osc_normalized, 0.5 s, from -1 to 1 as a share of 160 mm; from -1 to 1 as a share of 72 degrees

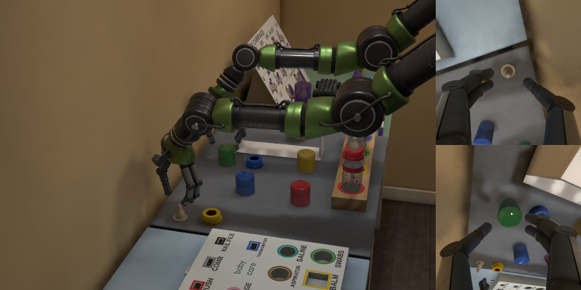R 748 -64 82, -5 13 -99, -91 -41 0, 56, tips 0 -37 145, 12 36 147, -12 36 146. L 780 235 70, 4 10 -99, 91 -40 0, 50, tips 0 34 145, 12 -33 147, -12 -33 147. Base. Camera 285 1402 831, 28 -85 -45, -96 -29 -5

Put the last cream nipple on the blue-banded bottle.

[-0.007, -0.003, -0.205, 0.000, 0.000, 0.000, 0.11, 0.000, 0.000, 0.000, 0.000, 0.000, 0.000, 0.000, 0.000, 0.000, 0.006, -0.017, -0.259, 0.000, 0.000, 0.000, 0.41, 0.000, -0.036, 0.004, 0.000, 0.041, 0.000, 0.000, 0.045, 0.004, 0.000, 0.000, 0.000]
